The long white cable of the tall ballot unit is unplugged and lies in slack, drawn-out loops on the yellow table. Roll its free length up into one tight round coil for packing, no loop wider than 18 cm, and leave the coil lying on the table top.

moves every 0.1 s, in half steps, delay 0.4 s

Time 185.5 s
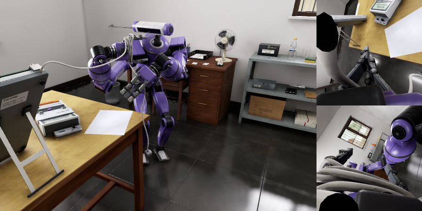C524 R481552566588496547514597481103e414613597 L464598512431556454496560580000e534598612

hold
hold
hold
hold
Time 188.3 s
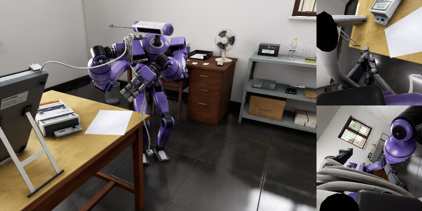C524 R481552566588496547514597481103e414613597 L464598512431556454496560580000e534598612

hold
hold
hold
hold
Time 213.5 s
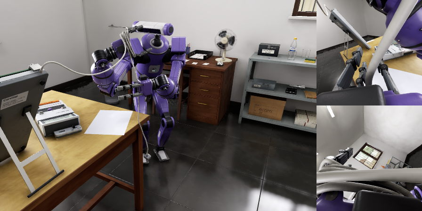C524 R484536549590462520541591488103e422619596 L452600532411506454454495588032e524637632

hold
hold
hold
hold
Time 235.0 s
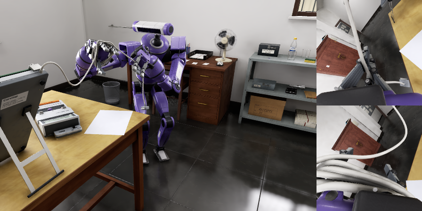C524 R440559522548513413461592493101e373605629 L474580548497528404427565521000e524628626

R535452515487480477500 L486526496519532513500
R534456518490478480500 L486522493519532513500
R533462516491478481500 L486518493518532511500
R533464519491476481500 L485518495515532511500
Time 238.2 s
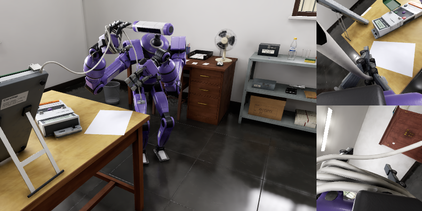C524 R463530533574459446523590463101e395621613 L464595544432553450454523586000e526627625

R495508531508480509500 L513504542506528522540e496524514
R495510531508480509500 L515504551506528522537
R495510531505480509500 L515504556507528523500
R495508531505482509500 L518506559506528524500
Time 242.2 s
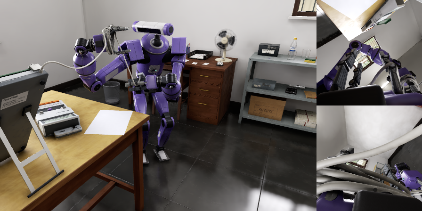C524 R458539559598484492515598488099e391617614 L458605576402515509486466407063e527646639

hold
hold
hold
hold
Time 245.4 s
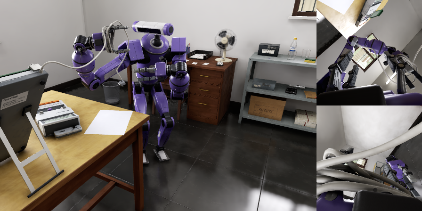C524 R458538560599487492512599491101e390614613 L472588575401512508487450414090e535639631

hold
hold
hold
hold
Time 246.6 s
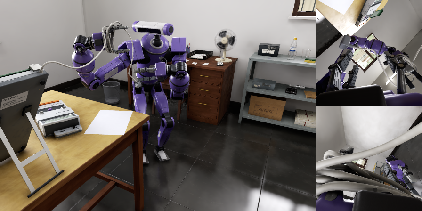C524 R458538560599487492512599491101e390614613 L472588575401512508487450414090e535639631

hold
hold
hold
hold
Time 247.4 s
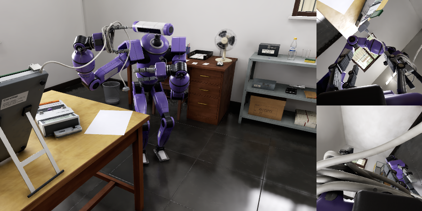C524 R458538560599487492512599491101e390614613 L472588575401512508487450414090e535639631

hold
hold
hold
hold
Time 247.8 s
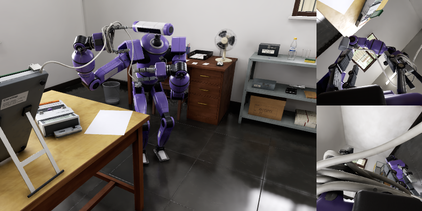C524 R458538560599487492512599491101e390614613 L472588575401512508487450414090e535639631

hold
hold
hold
hold
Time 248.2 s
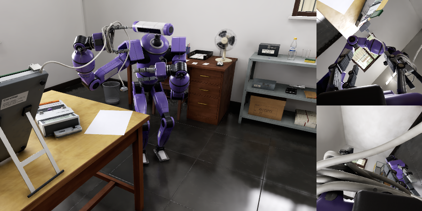C524 R458538560599487492512599491101e390614613 L472588575401512508487450414090e535639631

hold
hold
hold
hold
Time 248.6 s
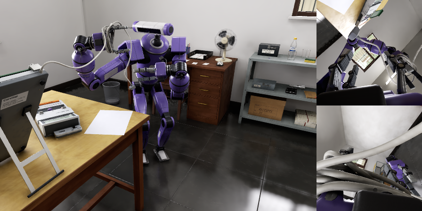C524 R458538560599487492512599491101e390614613 L472588575401512508487450414090e535639631

hold
hold
hold
hold
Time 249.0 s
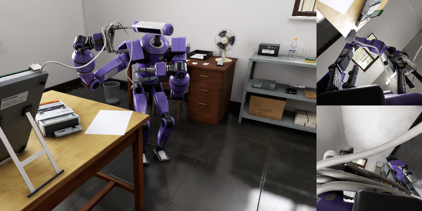C524 R458538560599487492512599491101e390614613 L472588575401512508487450414090e535639631

hold
hold
hold
hold
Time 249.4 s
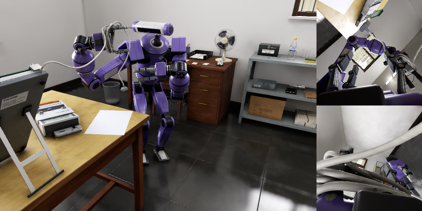C524 R458538560599487492512599491101e390614613 L472588575401512508487450414090e535639631

hold
hold
hold
hold
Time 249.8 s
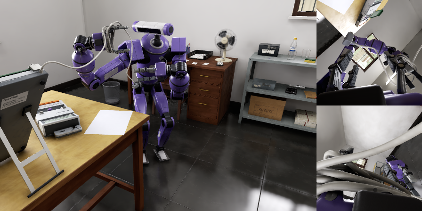C524 R458538560599487492512599491101e390614613 L472588575401512508487450414090e535639631

hold
hold
hold
hold
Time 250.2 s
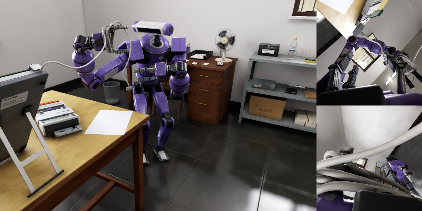C524 R458538560599487492512599491101e390614613 L472588575401512508487450414090e535639631

hold
hold
hold
hold
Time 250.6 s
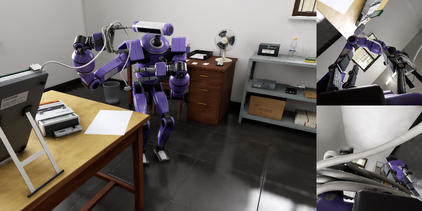C524 R458538560599487492512599491101e390614613 L472588575401512508487450414090e535639631

hold
hold
hold
hold
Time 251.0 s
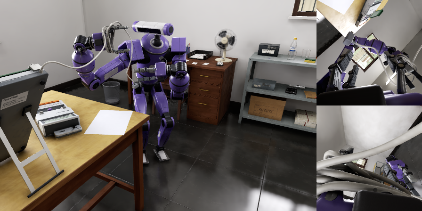C524 R458538560599487492512599491101e390614613 L472588575401512508487450414090e535639631

hold
hold
hold
hold
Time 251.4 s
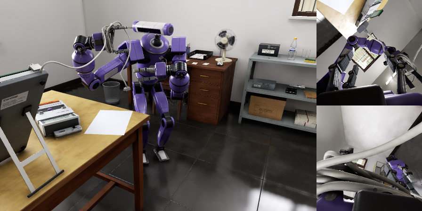C524 R458538560599487492512599491101e390614613 L472588575401512508487450414090e535639631

hold
hold
hold
hold
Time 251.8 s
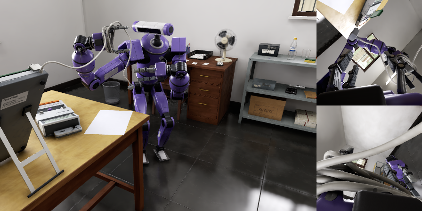C524 R458538560599487492512599491101e390614613 L472588575401512508487450414090e535639631

hold
hold
hold
hold
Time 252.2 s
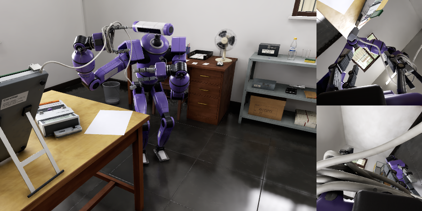C524 R458538560599487492512599491101e390614613 L472588575401512508487450414090e535639631

hold
hold
hold
hold
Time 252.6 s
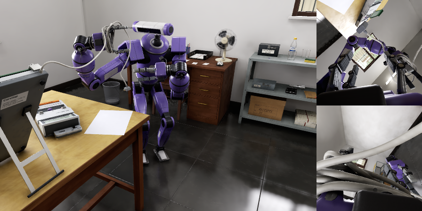C524 R458538560599487492512599491101e390614613 L472588575401512508487450414090e535639631

hold
hold
hold
hold
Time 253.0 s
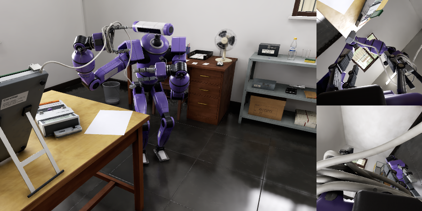C524 R458538560599487492512599491101e390614613 L472588575401512508487450414090e535639631

hold
hold
hold
hold
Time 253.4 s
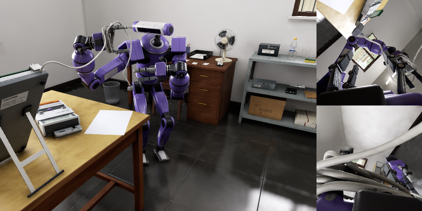C524 R458538560599487492512599491101e390614613 L472588575401512508487450414090e535639631

hold
hold
hold
hold
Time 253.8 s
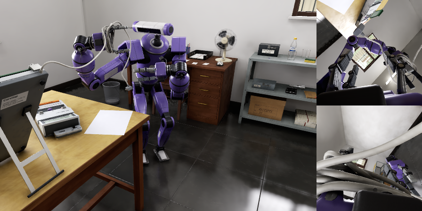C524 R458538560599487492512599491101e390614613 L472588575401512508487450414090e535639631

hold
hold
hold
hold
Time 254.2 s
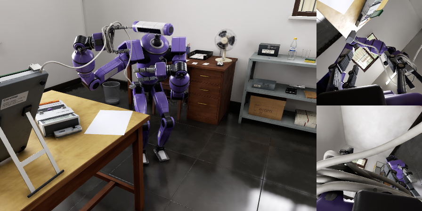C524 R458538560599487492512599491101e390614613 L472588575401512508487450414090e535639631

hold
hold
hold
hold
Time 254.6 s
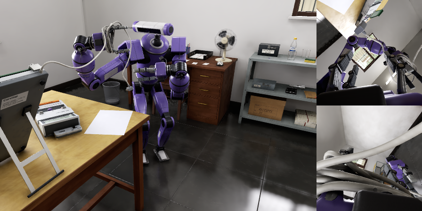C524 R458538560599487492512599491101e390614613 L472588575401512508487450414090e535639631

hold
hold
hold
hold
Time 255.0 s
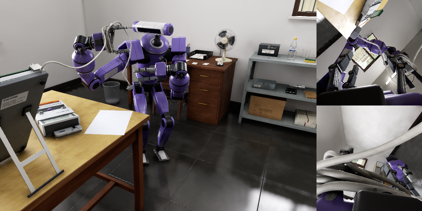C524 R458538560599487492512599491101e390614613 L472588575401512508487450414090e535639631

hold
hold
hold
hold
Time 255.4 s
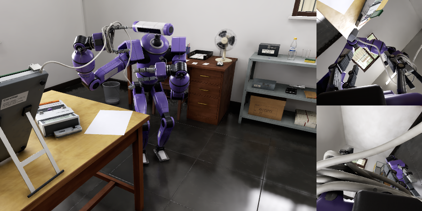C524 R458538560599487492512599491101e390614613 L472588575401512508487450414090e535639631

hold
hold
hold
hold
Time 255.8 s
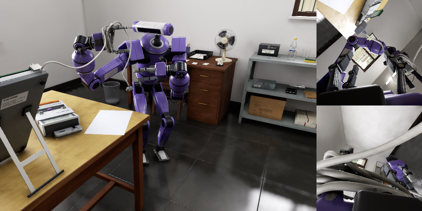C524 R458538560599487492512599491101e390614613 L472588575401512508487450414090e535639631

hold
hold
hold
hold
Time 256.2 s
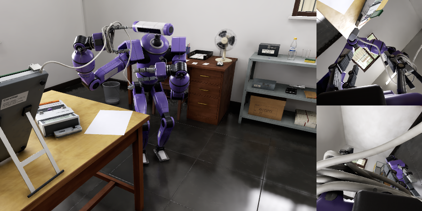C524 R458538560599487492512599491101e390614613 L472588575401512508487450414090e535639631

hold
hold
hold
hold
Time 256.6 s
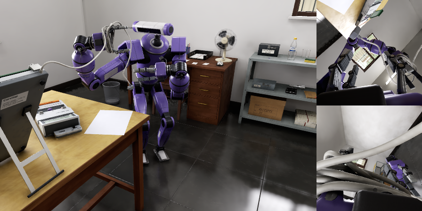C524 R458538560599487492512599491101e390614613 L472588575401512508487450414090e535639631

hold
hold
hold
hold
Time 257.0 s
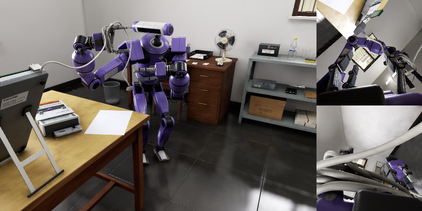C524 R458538560599487492512599491101e390614613 L472588575401512508487450414090e535639631

hold
hold
hold
hold
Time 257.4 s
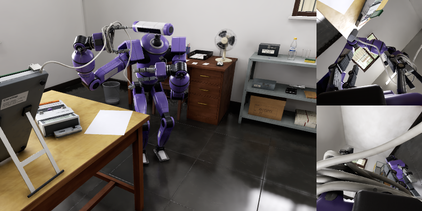C524 R458538560599487492512599491101e390614613 L472588575401512508487450414090e535639631

hold
hold
hold
hold
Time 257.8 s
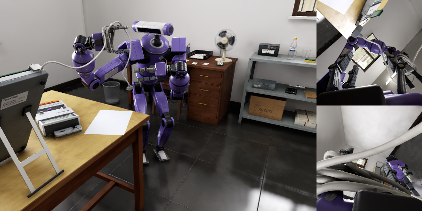C524 R458538560599487492512599491101e390614613 L472588575401512508487450414090e535639631

hold
hold
hold
hold
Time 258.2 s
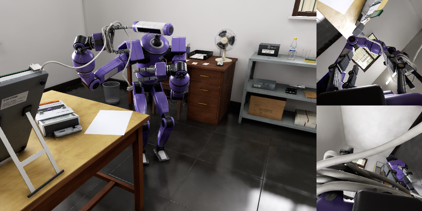C524 R458538560599487492512599491101e390614613 L472588575401512508487450414090e535639631

hold
hold
hold
hold
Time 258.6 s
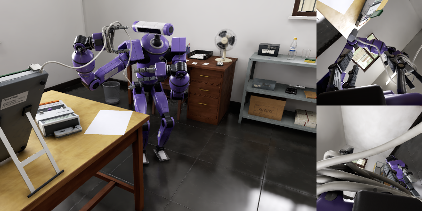C524 R458538560599487492512599491101e390614613 L472588575401512508487450414090e535639631

hold
hold
hold
hold
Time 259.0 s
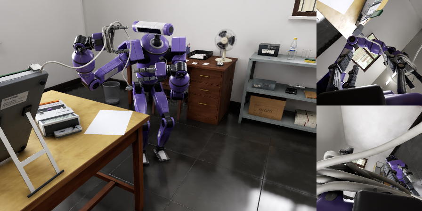C524 R458538560599487492512599491101e390614613 L472588575401512508487450414090e535639631

hold
hold
hold
hold
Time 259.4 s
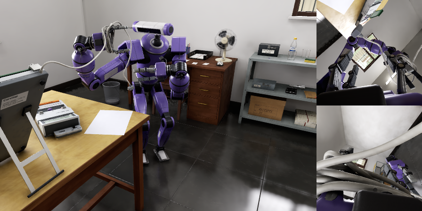C524 R458538560599487492512599491101e390614613 L472588575401512508487450414090e535639631

hold
hold
hold
hold
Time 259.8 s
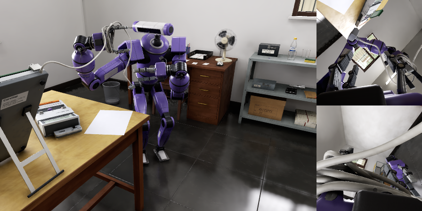C524 R458538560599487492512599491101e390614613 L472588575401512508487450414090e535639631

hold
hold
hold
hold
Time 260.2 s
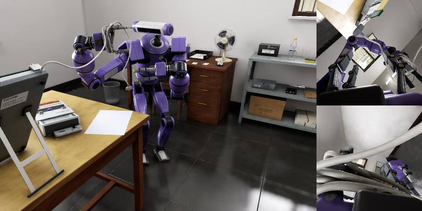C524 R458538560599487492512599491101e390614613 L472588575401512508487450414090e535639631

hold
hold
hold
hold
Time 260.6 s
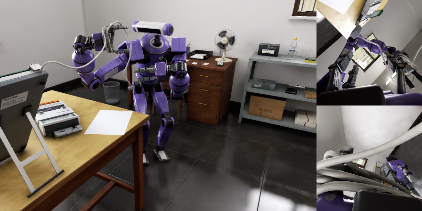C524 R458538560599487492512599491101e390614613 L472588575401512508487450414090e535639631

hold
hold
hold
hold
